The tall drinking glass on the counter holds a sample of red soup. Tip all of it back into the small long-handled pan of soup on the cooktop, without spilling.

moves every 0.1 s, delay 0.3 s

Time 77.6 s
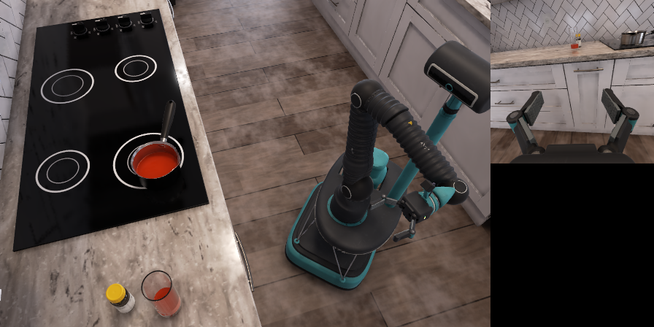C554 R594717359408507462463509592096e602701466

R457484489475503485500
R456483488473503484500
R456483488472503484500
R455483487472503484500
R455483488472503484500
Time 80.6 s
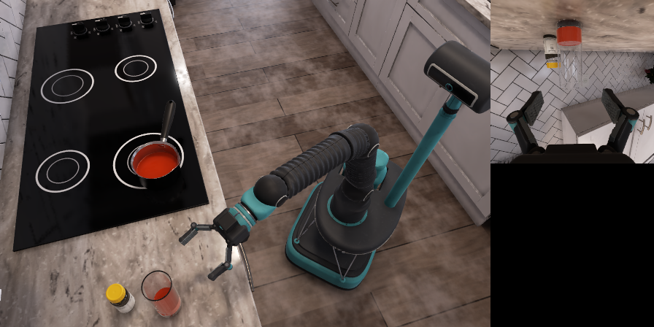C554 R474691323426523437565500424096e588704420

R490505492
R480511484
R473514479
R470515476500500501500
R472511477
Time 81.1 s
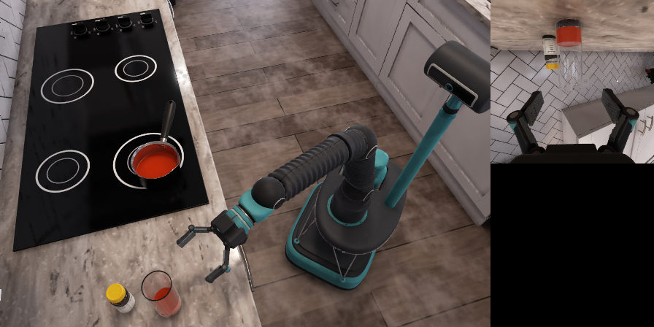C554 R472692321426523437565500424096e586705418

R476509480
R481506485
R488504490
R493502494
R497501497
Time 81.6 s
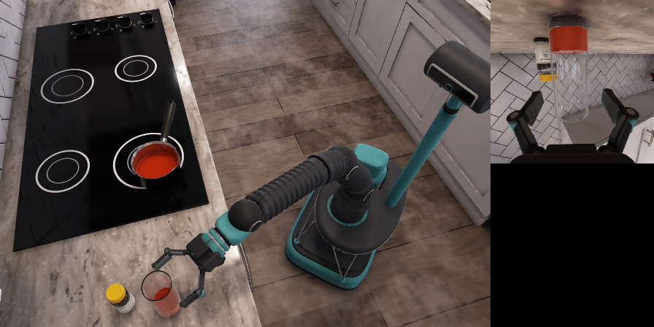C554 R458698309426523437565501424096e571715406

hold
hold
hold
R500499500500500500460
R500499500500500500460
R500500500500500500460
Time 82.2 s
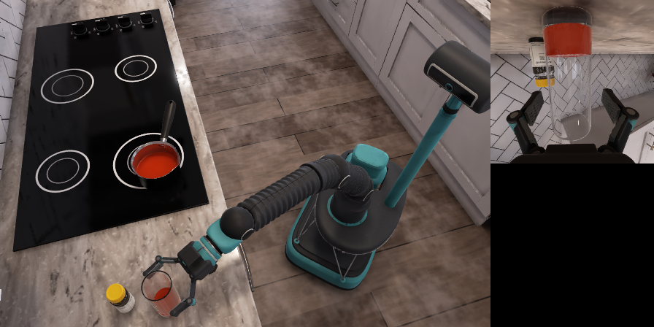C554 R454700306426522437565501424096e567718402

hold
hold
R500500500500500500460
R500500500500500500460
R500501500500500500490
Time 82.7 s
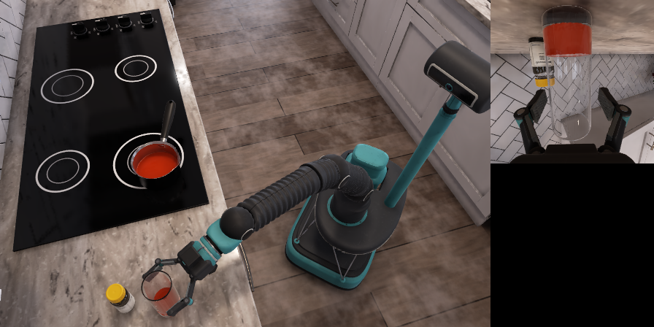C554 R454699306426522437565501424078e567718402

R500499500500500500490
R500495500500500500490
R500487502
R500478506
R500474515500501500500
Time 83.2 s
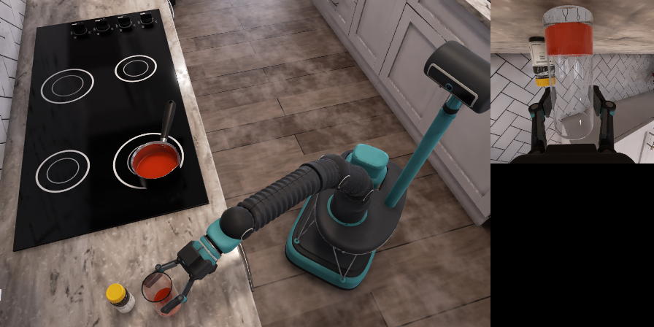C554 R454699306426522437565501424061e567718402

R498474527500502500500
R498477541499503500500
R497484550499504500500
R497490555498505498500
R497494556496506494500
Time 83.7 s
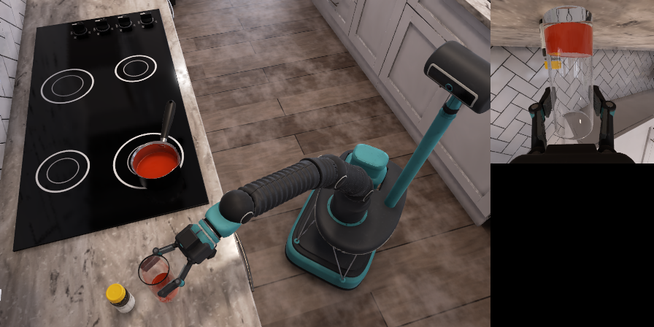C554 R454690312425523438564500423061e565719403

R499495553493506491500
R500496547490505488500
R501497541488504486500
R501499537488504486500
R501499536487504486500
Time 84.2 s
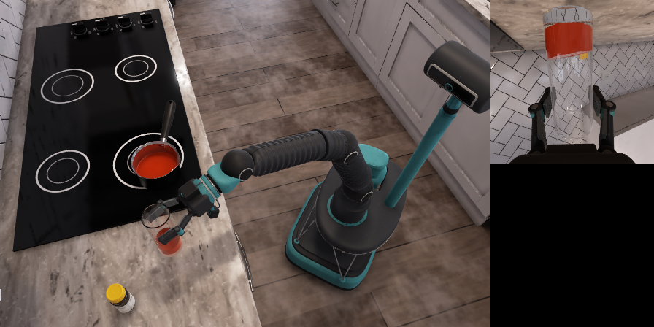C554 R452685343422525443556488418061e574709418

R500500536487504486500
R499501536487503487500
R499502536487503487500
R499502536486504487500
R499503536486504487500
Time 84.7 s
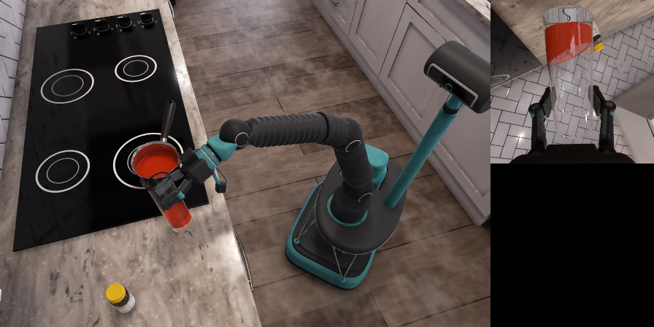C554 R452684362425531442543456421061e578706427

R498505533488503488500
R498505529490502490500
R499503521491501492500
R500502514494500495500
R500501507497500497500
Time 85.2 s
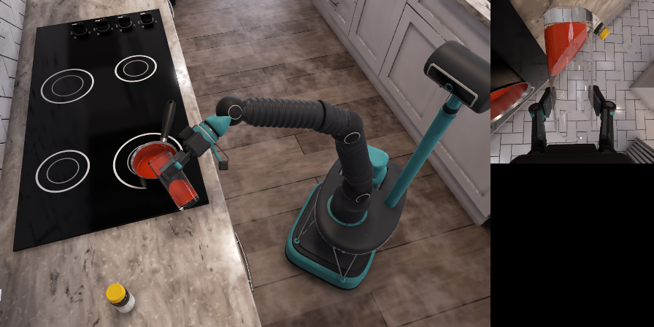C554 R451686379429533438527432432061e580704434

hold
R500499501
hold
hold
R499500501498500498500
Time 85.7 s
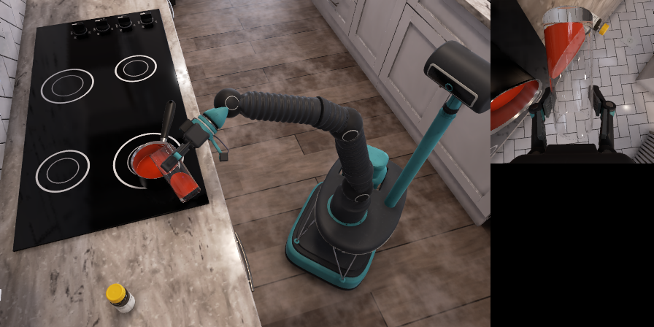C554 R451688386431534436521424438061e579704437

R498502503496500497500
R496504505492500494500
R495504506489500491500
R493503507488500489500
R494500507487500488500
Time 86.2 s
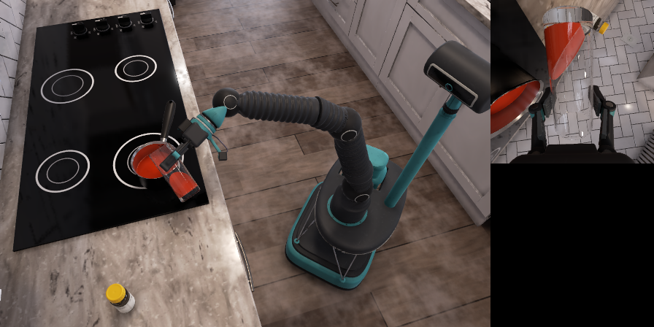C554 R450688386432534435519422440061e579704437

R496497505487500489500
R497496503488500490500
R498495501491500492500
R499496501493500494500
R500497501494500495500
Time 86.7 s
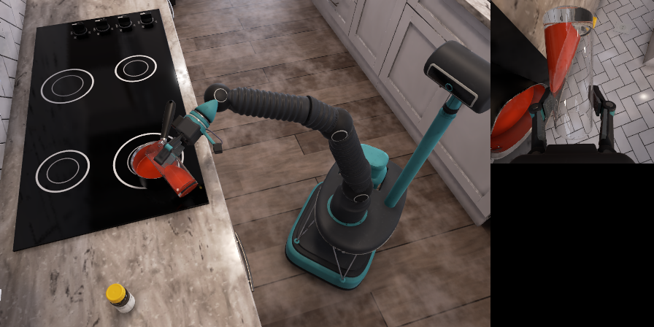C554 R447689390438531428501408460061e573706439

R500498502494500495500
R499497502494500495500
R499497501494500495500
R500497500494500495500
R500498501494500495500
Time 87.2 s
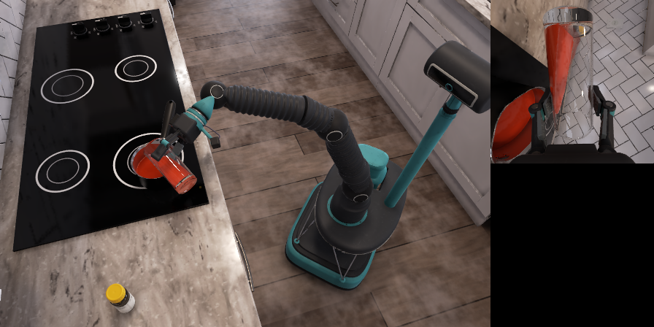C554 R447688390442528424491405471061e570708440

R499498502494500495500
R499499502495500495500
R499499502495500495500
R499499502494500495500
R498499503494500496500
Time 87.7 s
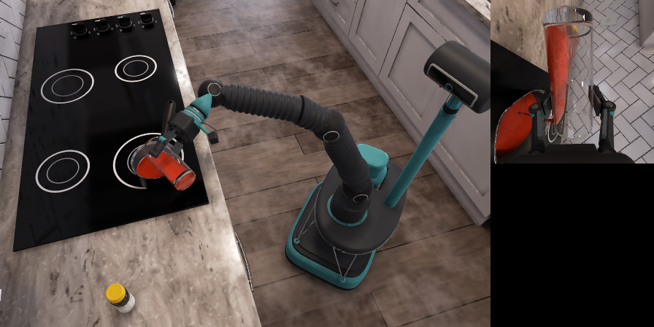C554 R446687391444526421482403481061e568709440

R497499503494500495500
R496500504493500493500
R495500506490500492500
R494500508488500490500
R493499508488500489500
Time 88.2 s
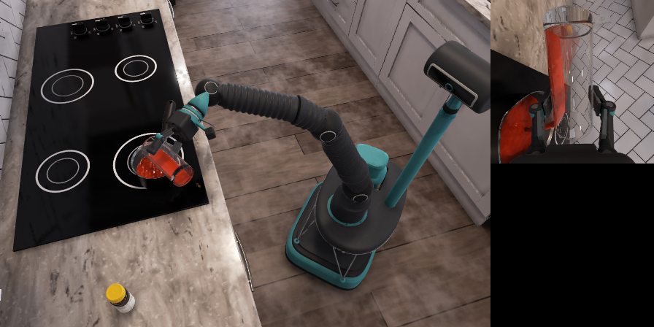C554 R445687392446523419474404490061e566710441

R495498506490500491500
R497498503493500494500
R499498502496500497500
hold
hold
